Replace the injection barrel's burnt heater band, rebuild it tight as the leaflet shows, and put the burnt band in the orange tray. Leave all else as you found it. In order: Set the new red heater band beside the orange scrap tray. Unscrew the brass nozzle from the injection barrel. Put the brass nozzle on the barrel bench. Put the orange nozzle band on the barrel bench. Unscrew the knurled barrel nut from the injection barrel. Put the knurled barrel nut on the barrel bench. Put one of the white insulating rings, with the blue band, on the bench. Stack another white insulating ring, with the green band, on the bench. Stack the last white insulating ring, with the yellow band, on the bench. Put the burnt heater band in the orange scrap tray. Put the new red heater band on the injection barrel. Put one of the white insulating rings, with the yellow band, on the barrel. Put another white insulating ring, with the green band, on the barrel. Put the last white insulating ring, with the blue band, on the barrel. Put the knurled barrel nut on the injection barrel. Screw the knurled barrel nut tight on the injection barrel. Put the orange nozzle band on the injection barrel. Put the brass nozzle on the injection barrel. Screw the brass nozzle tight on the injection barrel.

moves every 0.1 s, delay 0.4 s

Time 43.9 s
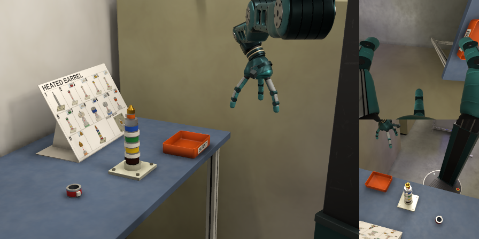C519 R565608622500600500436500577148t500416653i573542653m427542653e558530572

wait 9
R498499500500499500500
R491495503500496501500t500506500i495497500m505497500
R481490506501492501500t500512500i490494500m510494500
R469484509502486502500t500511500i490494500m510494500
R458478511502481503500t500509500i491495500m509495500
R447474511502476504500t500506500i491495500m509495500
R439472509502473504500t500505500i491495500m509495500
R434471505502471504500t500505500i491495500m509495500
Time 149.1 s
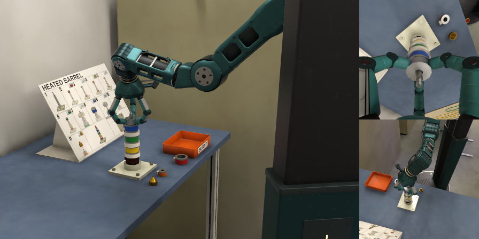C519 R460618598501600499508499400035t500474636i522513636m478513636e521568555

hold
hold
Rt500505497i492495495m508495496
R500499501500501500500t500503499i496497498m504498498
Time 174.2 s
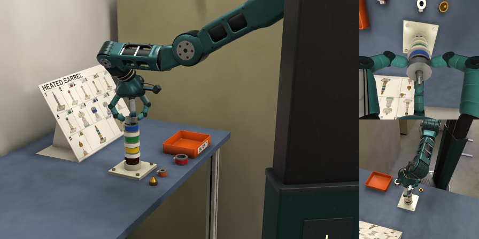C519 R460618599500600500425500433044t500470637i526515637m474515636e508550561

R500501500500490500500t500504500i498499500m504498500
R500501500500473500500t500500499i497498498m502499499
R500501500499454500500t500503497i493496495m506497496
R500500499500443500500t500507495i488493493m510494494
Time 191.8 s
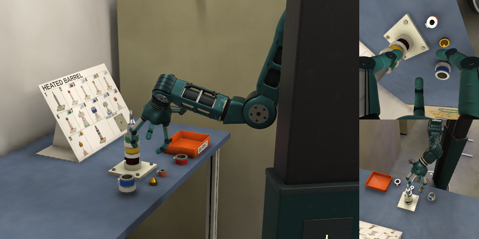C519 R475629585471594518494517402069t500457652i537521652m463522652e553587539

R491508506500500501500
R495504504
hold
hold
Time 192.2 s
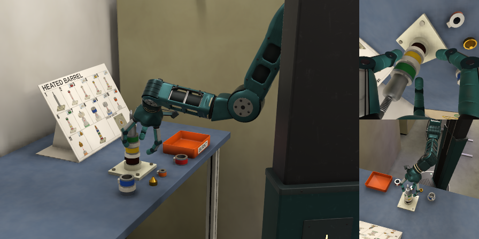C519 R466635594471593521488518402069t500457652i537521652m463522652e544584543

R500500500
Rt500502500i498499500m502499500
Rt500508500i493496500m507496500
Rt500511500i490494500m510494500
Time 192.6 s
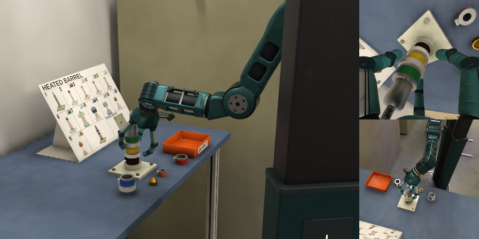C519 R464637596470593521488518402069t500457652i537521652m463522652e541583545

Rt500511500i490494500m510494500
Rt500501500i498499499m503498499
Rt500504498i495497498m508495497
Rt500509496i491495495m514492494
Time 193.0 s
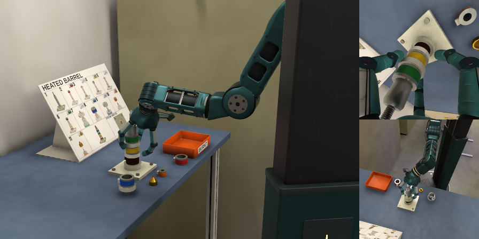C519 R464637596470593521488518402060t500462652i533519652m467519652e541583545

Rt500511496
R500498500t500514496i491495497m515491495
R500491500i495497499
R500481500
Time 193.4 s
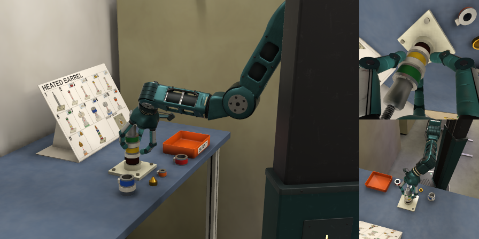C519 R464637596470593521488518402051t500464652i526515651m469518652e541583545

R500469500m515491495
R500460500
R500455500
R500454500
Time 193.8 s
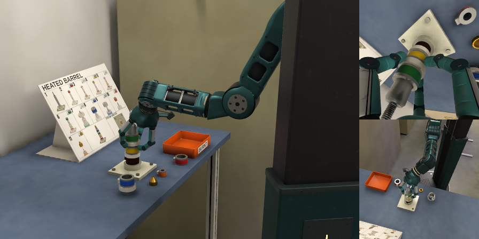C519 R464635596470593521488518402042t500465652i516509647m470517652e541583545

R500454500
R500456497
R500466483500498500500
R500480466500494499500
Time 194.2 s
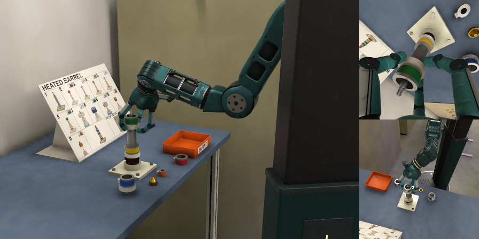C519 R464619596470593521488518402042t500465652i515509647m470517652e540582545

R500494450500491499500
R500506441500489500500
R500524442500487500500
R500540450500486500500
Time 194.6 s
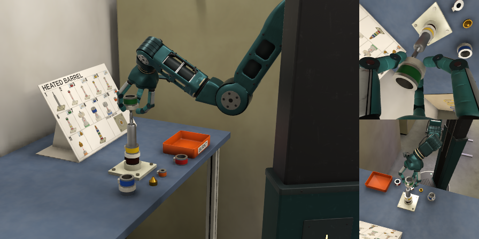C519 R464603592469593520490518402042t500465652i515509647m470517652e536581546

R500553463499486500500
R500560474499486500500
R500561484499488500500
R500556489500491501500
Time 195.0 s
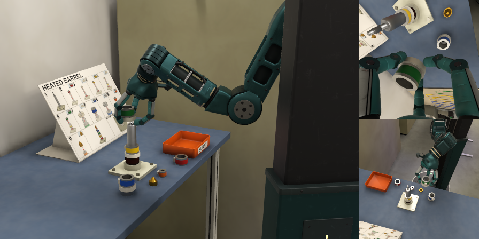C519 R464608569467593516506519402042t500465652i515509647m470517652e542584537

R500546494500495501500
R500536497
R500525500
R500517500
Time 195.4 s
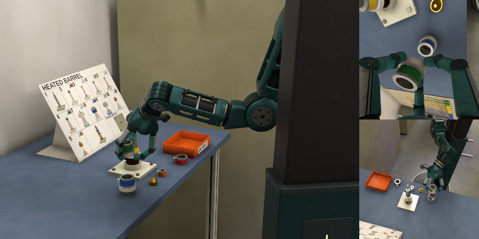C519 R463632559466593509524518405042t500465652i515509647m470517652e552588534

R500508500
R500502500
hold
hold
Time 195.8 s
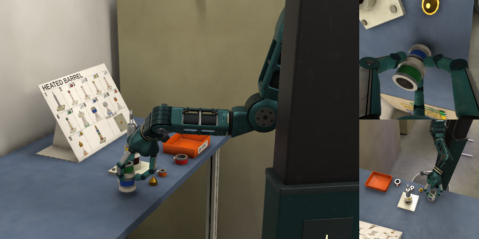C519 R463646558465593508526518405042t500465652i515509647m470517652e554588534

R500501501500498500500t500507498m508495498
R500501501500497500500t500499500m501500500
R501501501500497500500i501501500m499500500
R500501501500497500500t500499500i502501500m499501500
R500501501500497500500t500498500i503502500m499501500
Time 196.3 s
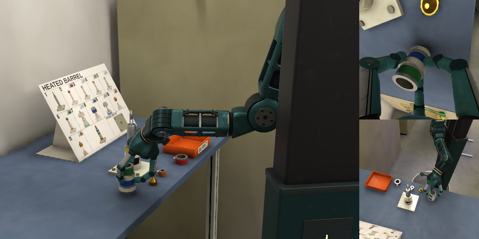C519 R463647558464593508526519405042t500465652i515509647m470517652e554588534

R501499500t500497500m498501500
R508493498t500491500i513508503m493504500
R517487497500502500500t500493500i517510504
R526480501500506500500t500497500i515509504m497502500
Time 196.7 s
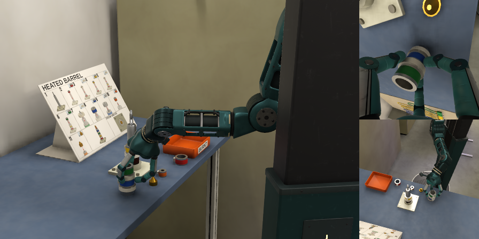C519 R464647558464593507530519407045t500463652i516509647m468519652e555588534

R530477511500511501500i509505502
R525482534500518502500i505503501
R516491556501524503500
R503499566502525503500
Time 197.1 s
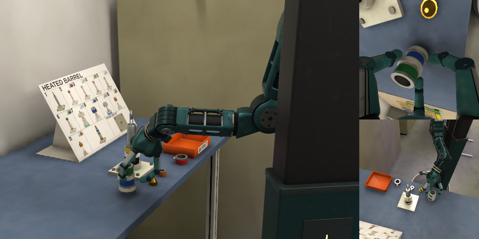C519 R467645557464593507531519407063t500456652i527516650m463522652e559589534

R493506564502522502500
R481512551501514501500
R474515535
R475514521501501500500
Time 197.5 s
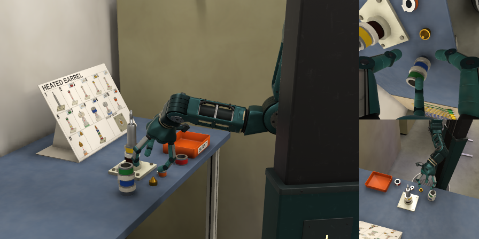C519 R477637570464592515508519402070t500456652i536521652m462522652e564590534

R481511513
R487510509
R490509507
R494506504
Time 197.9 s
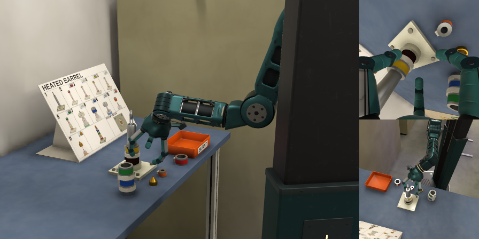C519 R471642591466591524487520403070t500456652i537521652m462522652e551587540

R497502502
hold
hold
Rt500502500i498499500m502499500
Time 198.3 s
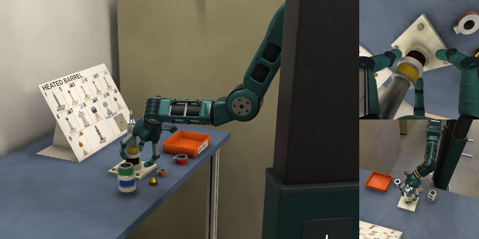C519 R464646596466591524487521403070t500456652i537521652m462522652e543584544

Rt500508500i493496500m507496500
Rt500511500i490494500m510494500
Rt500511500i490494500m510494500
Rt500500499i499500500m501499500
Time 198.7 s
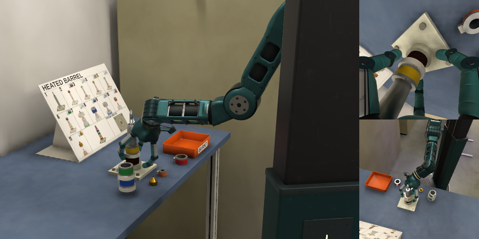C519 R464647596466591524487521403070t500456652i537521652m462522652e542583544

Rt500503498i497498498m506496497
Rt500509497i492495496m512493495
Rt500511497i490494496m513492495
R500498500t500514497i490494497m514492496
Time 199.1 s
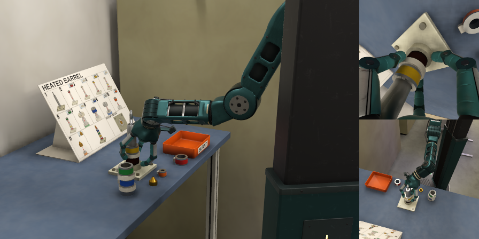C519 R463647596466591524487521403053t500464653i528516652m469518653e542583544

R501490499
R501480499m514491495
R501468500m515491495
R500459500
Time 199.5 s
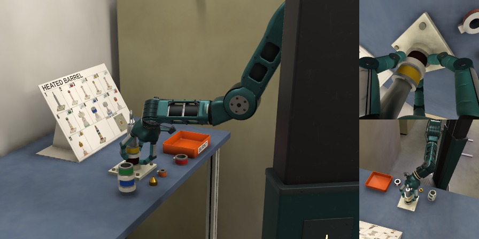C519 R463647596466591524487521403047t500464652i521512649m470517651e542583544

R500453500
R500451499
R500451500
R501452500
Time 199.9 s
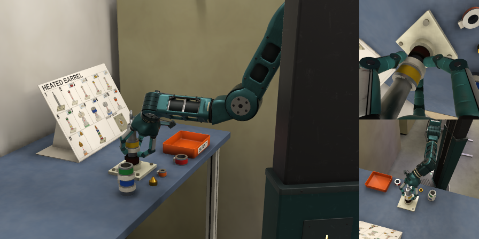C519 R463640596466591524487521403041t500465652i515509647m470517652e543584544

R501452499
R500455494
R499468478500496500500
R499485459500491500500
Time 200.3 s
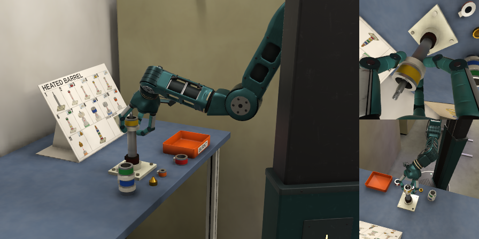C519 R463620596466591524487521403041t500465652i515509647m470517652e542584544

R500501443500487500500
R500512436500485500500
R500529441500484500500
R500544451500483500500
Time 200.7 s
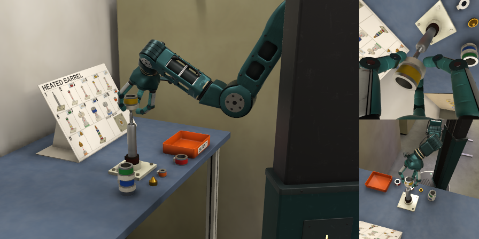C519 R463603593465591524489521403041t500465652i515509647m470517652e539582544

R500555467499485500500
R500556480499487500500
R500550490
R500539495499497501500
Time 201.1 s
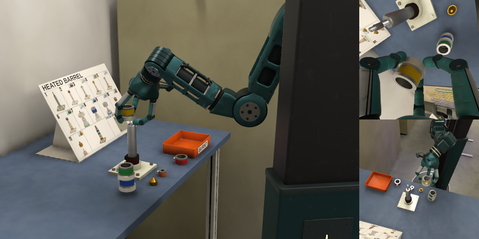C519 R463607568461591517508522403041t500465652i515509647m470517652e547586536

R500527498
R501519500t500513496i501500500m514491495
R501510501
Rm514490495
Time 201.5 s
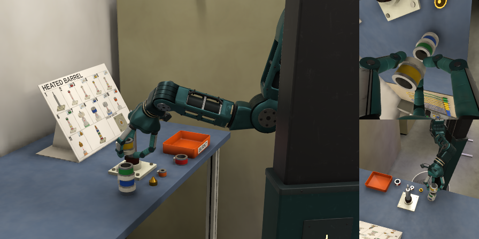C519 R463629558460591510525521406041t500465652i515509647m470517652e556589534

Rm514490495
Rm514490495
R500501500t500510497m511493497
R500501500500499500500t500503499m504497499
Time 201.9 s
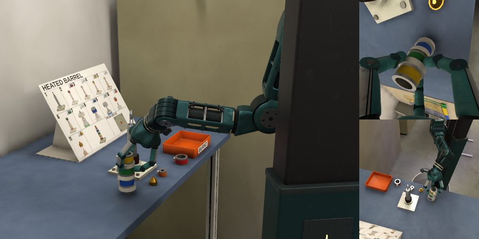C519 R463638558459591509526521406042t500465652i515509647m470517652e558589534

R500501501500498500500t500499500m499500500
R500501501500497500500t500499500i501501500
R500501501500497500500t500498500i502501500m499501500
R499500501500497500500t500498500i503502500m499501500
R501499500500497500500t500495500i508505502m496503500
R508493498500500500500t500495500i514508504m494503500
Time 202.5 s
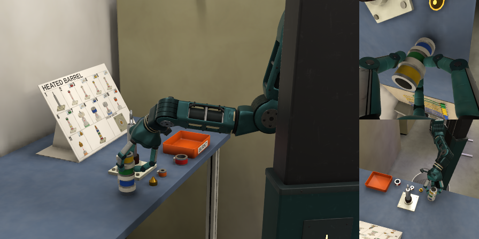C519 R463638558458591509527521406043t500464652i515509647m469518652e558589534

R517487497500503500500t500498500i514508504m497502500
R526483502500507500500i511506503
R531485513500512500500m501499500
R525498535500519501500i504502501
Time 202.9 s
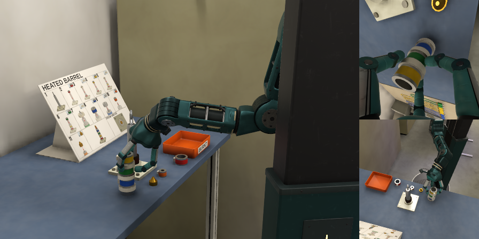C519 R464638558458591507531521407050t500461652i519511648m467519652e559589534

R515513555501523501500
R502523565501524501500
R492525563501521501500
R481523550501513501500
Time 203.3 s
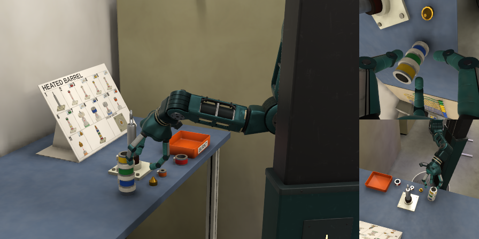C519 R473632559459590511522521405065t500458652i533519652m464521652e566590533

R474520535
R475516522501501500500
R480512514
R486510509
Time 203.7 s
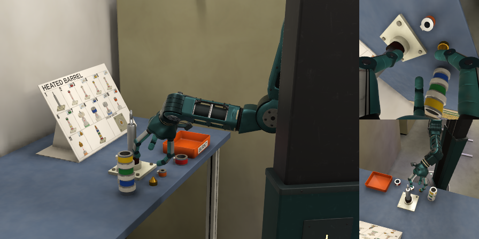C519 R475639583463590523491522403066t500458652i535520652m464521652e559589537

R489509507
R494506504
hold
hold
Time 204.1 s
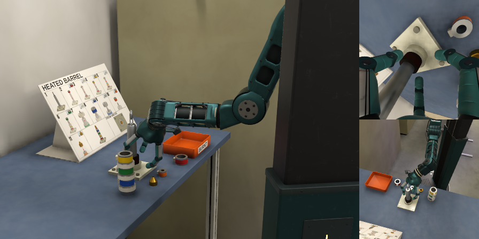C519 R466646594464590526486522403066t500459652i535520652m464521652e546585542

hold
hold
Rt500503500i498499500m502499500
Rt500508500i493496500m507496500
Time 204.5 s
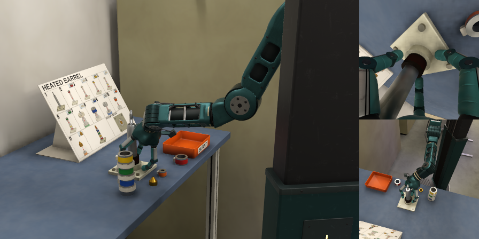C519 R463649596463589526487522403066t500459652i535520652m464521652e542583544

Rt500512500i490494500m510494500
Rt500512500i490494500m510494500
Rt500501500i499499500m501499500
R500500500t500503498i496498498m506497497
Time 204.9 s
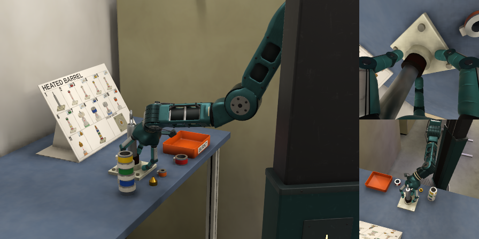C519 R463649596463589526487523404065t500459652i535520652m465520652e542584544

Rt500508496i491495495m512493494
Rt500511496i488493495m514492494
R500498500i492495496
R500490500t500513496i492495497m514492495
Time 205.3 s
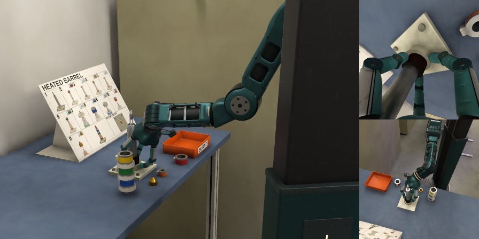C519 R463649596463589526487523404046t500468653i525515653m471517653e542584544

R500480500
R500468500i492495497
R501460500
R500455500
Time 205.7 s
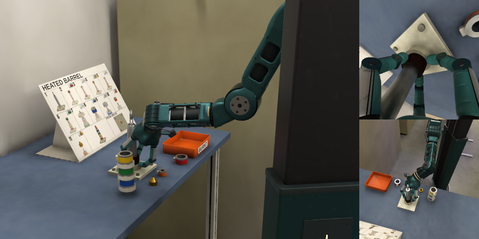C519 R463649596464590526487522403041t500468652i521512650m473515651e542584544

R500454500i499499500m514491495
R500454500
R500453500
R500453500
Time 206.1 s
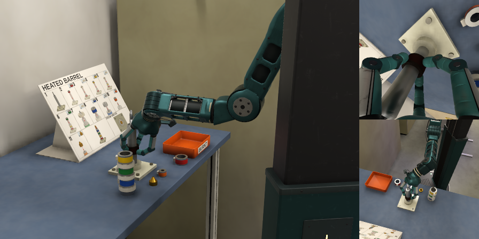C519 R463637596463589526487523404036t500469652i514508647m473516652e544584543

R500453500
R503455503
R508461509500501500500
R519475523498506499500
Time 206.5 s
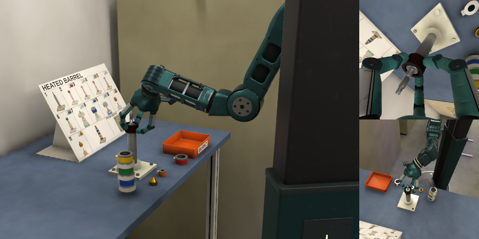C519 R463618596463589526487523404036t500469652i515508648m473516652e543584543

R530491537496511497500i498499499m514490495
R539505546496514497500m514490495
R542515549496514497500m514490495
R542527547496515496500m514490494
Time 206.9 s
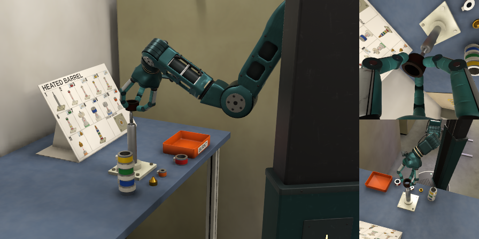C519 R465600598463589526486523404036t500469652i515508648m473516652e539582546

R538536545496516496500m514490494
R535544541496516496500m514490494
R532547538496516496500m514490494
R529548534496515496500m514490494
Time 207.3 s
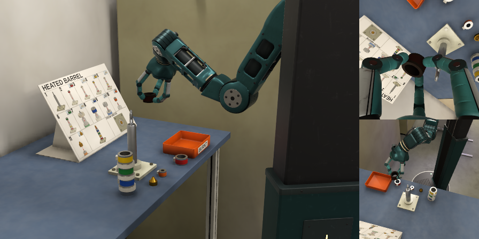C519 R479601615471592527471518406036t500469652i515508648m473516652e541581553

R526546531497513497500m514490494
R522539526497511498500m514490494
R518530521498509498500m513490494
R512520514499506499500m513490494
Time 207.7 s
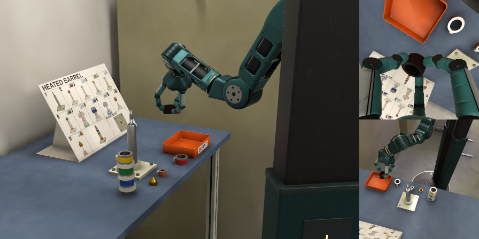C519 R494618632483595525451514414036t500469652i515508648m473516652e544580560

R508513508500504499500m513490494
R503506504i498498499m513490495
Rm513490495
Rm513489495
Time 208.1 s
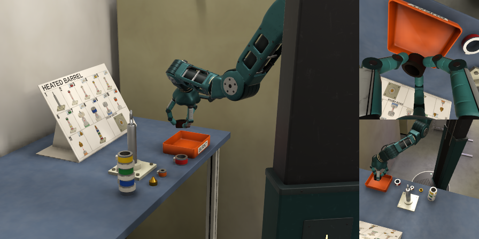C519 R504634643490597523438512422036t500469652i515508648m473516652e543576568

R500499499m513489494
Rm513489494
Rm513489494
R500502500500501500500m513489494
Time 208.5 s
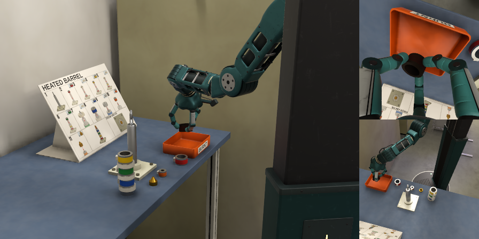C519 R506638646492597523436512424036t500469652i514508648m473516652e542575570

R502511501500509500500m513489494
R504522501500517500500m513489494
R503529501500514500500t500512496m513489494
R502531501m513489494
R501526500i498498498m513489494
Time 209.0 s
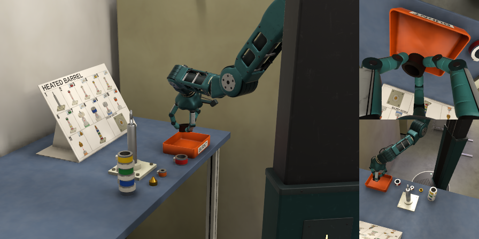C519 R506639646492597523435512425036t500469652i514508648m473516652e542575570

R500519499m513489494
R500510499m513489494
Rm512488494
Ri499498500m512488495
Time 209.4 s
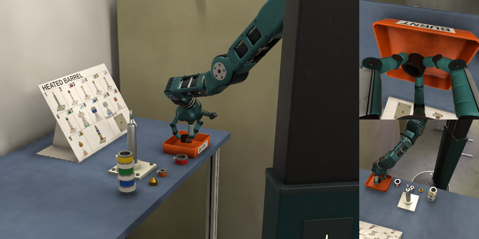C519 R507651646496597524424512436036t500469652i514508648m473516652e536568576

Ri499499500m512488495
Rt500509498i499499500m509491497
R500500500500499500500t500503499i500500499m503497499
R501500500500498500500t500499500m499500500
